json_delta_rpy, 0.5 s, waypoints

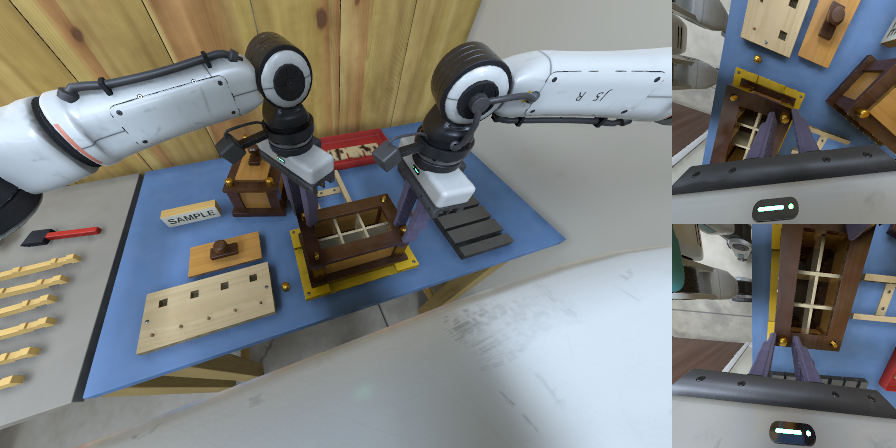R 335 -235 977, 0 0 -100, 100 -8 0, 30. L 434 -57 977, 0 0 -100, 88 47 0, 29. Base. Head -19 54. Camera 139 -24 1339, 56 -19 -81, -32 -95 0

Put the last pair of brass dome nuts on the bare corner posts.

{"right": {"position": {"x": 0.2, "y": -0.9, "z": 21.1}, "rotation": {"roll": 0.0, "pitch": 0.0, "yaw": 15.1}}, "left": {"position": {"x": -0.7, "y": 0.9, "z": 21.4}, "rotation": {"roll": 0.0, "pitch": 0.0, "yaw": 14.4}}, "base": {"forward": -0.2, "left": 0.0, "turn_left": 0.0}}
